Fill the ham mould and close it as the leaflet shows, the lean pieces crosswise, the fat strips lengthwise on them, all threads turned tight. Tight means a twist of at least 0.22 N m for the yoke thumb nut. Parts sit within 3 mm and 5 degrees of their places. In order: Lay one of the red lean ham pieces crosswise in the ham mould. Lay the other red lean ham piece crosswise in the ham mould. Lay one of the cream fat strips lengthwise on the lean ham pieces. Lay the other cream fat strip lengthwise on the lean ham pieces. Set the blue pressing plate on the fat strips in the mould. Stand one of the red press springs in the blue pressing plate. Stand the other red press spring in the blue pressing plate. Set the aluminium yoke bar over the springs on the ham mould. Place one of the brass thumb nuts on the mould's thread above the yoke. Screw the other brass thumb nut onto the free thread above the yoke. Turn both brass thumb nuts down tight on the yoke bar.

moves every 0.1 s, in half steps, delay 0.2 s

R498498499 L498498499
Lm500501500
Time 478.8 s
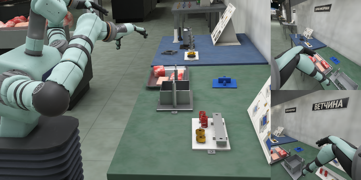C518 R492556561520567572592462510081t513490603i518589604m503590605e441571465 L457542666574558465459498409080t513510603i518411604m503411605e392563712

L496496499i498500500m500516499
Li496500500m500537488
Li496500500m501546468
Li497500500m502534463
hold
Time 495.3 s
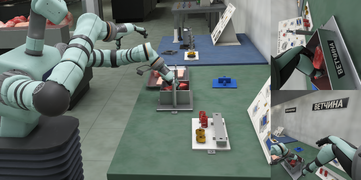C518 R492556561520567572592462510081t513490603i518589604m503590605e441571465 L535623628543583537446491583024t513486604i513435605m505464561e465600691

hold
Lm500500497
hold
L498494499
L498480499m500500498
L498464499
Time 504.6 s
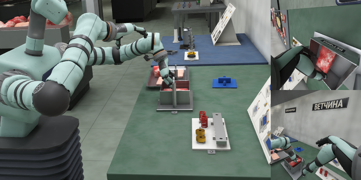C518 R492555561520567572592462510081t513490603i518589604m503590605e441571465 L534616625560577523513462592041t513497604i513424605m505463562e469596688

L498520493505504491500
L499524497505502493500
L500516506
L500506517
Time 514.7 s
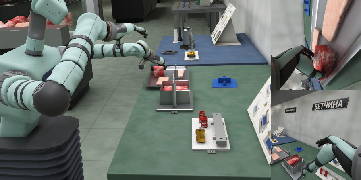C518 R492555561520567571592462510081t513490603i518589604m503590605e441571465 L523628730499575567400500499034t513493605i513429605m505463557e427595716

L496472499
L496454494m500500498
L492440488500504500500
L483440470498512499500
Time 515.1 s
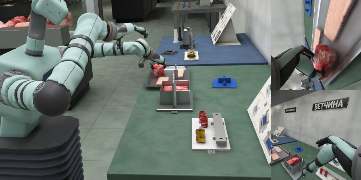C518 R492556561520567571592462510081t513490603i518589604m503590605e441571465 L523625730499575567400500499034t513493604i512429605m505463555e427594716

L471454445497524497500
L464468429495534496500
L461472426493536495500
L464474425494536493500
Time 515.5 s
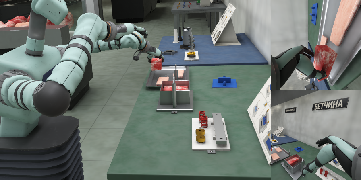C518 R492555561520567572592462510081t513490603i518589604m503590605e441571465 L519615721509576565401501512034t513493604i512429605m505463554e423589717

L466474425495536496500
L470474425495534496500
L475476423495534496500
L480476422493536495500
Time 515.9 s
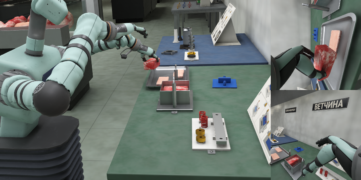C518 R492555561520567571592462510081t513490603i518589604m503590605e441571465 L512610705529577556408506539034t513493604i512429605m505463554e415595718

L485476424493536495500
L490476424493536495500
L495474421493536495500
L499474421493538495500
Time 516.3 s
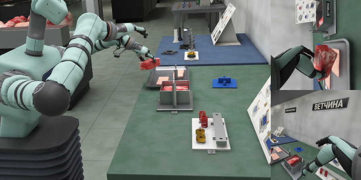C518 R492555561520567571592462510081t513490603i518589604m503590605e441571465 L509606687545578543422511561034t513493604i512429605m505463554e412597718

L504474420493538495500e531494497
L508476420493536495500
L513476419494536493500t498489500i501510500m500499499
L517476419494536493500
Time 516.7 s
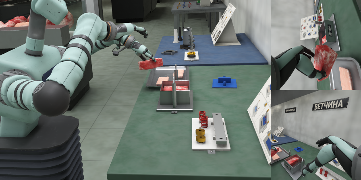C518 R492555561520567571592462510081t513490603i518589604m503590605e441571465 L511601670557578525442516580034t513493604i512429605m505463554e417595718

L524474419493536495500
L528474419493538495500e564468483
L532474418493536495500e572488478
L537474418494536493500e585512467
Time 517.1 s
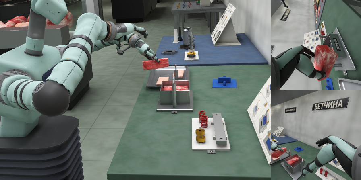C518 R492555561520567571592462510081t513490603i518589604m503590605e441571465 L516597651564577506466521592035t512493605i513429606m505462553e427589716

L541474419494536493500
L541482417493536495500t501489499
L544498416493536495500
L536520426494532493500
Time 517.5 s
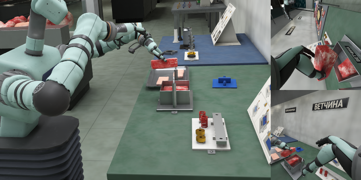C518 R492556561520567571592462510081t513490603i518589604m503590605e441571465 L525592633565574485493526596035t511493605i513429606m505462553e444590710

L522546446496522494500
L510554472499512497500
L502540490
L497522497
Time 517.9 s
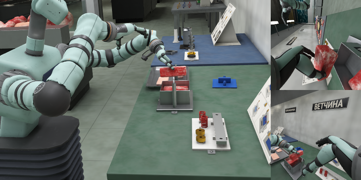C518 R492556561520567571592462510081t513490603i518589604m503590605e441571465 L532600619563572469513529595035t513493604i513429606m505462553e458601698

hold
L499498497
hold
hold
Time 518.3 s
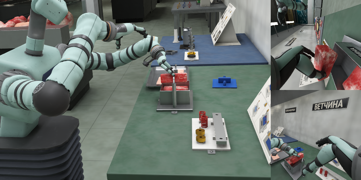C518 R492555561520567571592462510081t513490603i518589604m503590605e441571465 L533605618563571469514529595035t513493604i513429606m505462553e458605697

hold
L498504499501500503500
L498516499502500507500
L498528499502500505500
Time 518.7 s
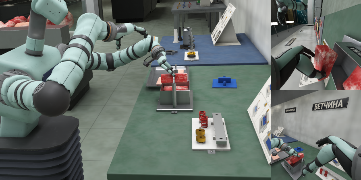C518 R492556561520567572592462510081t513490603i518589604m503590605e441571465 L533605618563571469514529595035t513493604i513429606m505462553e458606696

L498538499
L498540499
L498536499
L496526499
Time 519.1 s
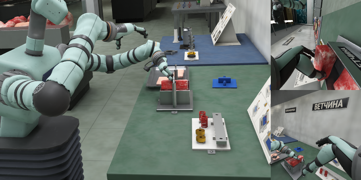C518 R492556561520567572592462510081t513490603i518589604m503590605e441571465 L533613618560574470513528595035t513493604i513429606m505462553e458608696

L496516499t500492500i500508500
L498506499t500497500i500503500
Lt500501500i500499500
Lt500501500
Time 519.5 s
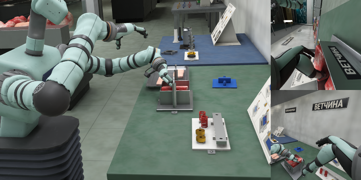C518 R492555561520567571592462510081t513490603i518589604m503590605e441571465 L533619618560574470513528595035t513494604i513429606m505462553e456612695

Lt500501500i500498500
Lt500503500i500496500m500501503
Lm500500505
Lm500500505
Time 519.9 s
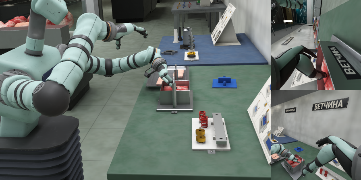C518 R492555561520567572592462510081t513490603i518589604m503590605e441571465 L533619618560574470513528595037t513495604i513428606m505462553e456613695

Lm500500505
Lm500501504
Lm500501503
hold
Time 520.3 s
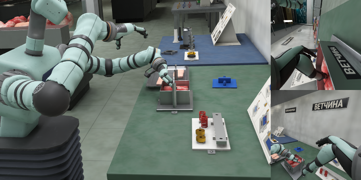C518 R492556561520567572592462510081t513490603i518589604m503590605e441571465 L533619618560574470513528595041t513497604i513425606m505463559e456613695

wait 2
L497494501493500502500
L499494502487500501500
L502494501487500501500m500500501
L502494501489498502500
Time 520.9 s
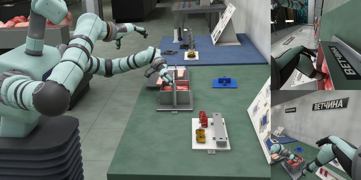C518 R492555561520567572592462510081t513490603i518589604m503590605e441571465 L533619618560573467513532594041t513498604i513425606m505463561e456613695

hold
L498496499498500499500
L496500499
L496506499
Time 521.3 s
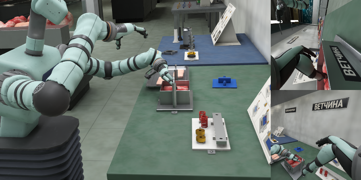C518 R492556561520567572592462510081t513490603i518589604m503590605e441571465 L534619618559572463512538592041t513498604i513425606m505463562e455616694

L498506499
L498504499
L498504495
hold
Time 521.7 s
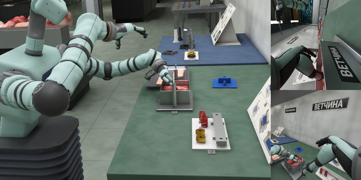C518 R492555561520567572592462510081t513490603i518589604m503590605e441571465 L534620618559571463512538592040t512496604i513425606m505463562e454617694

L498498495
Lt504501500
L498494499
L497488501
